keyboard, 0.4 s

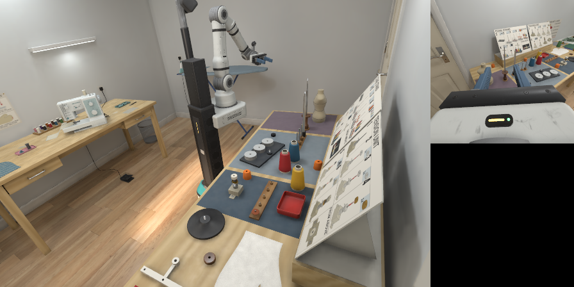R 301 319 1603, 48 16 -86, -87 -4 -49, 50. Base. Camera 1493, -7 48 87, 99 15 0

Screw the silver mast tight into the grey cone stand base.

> d11 f4 s39 i7 e3 j3 B -2 0 0.0
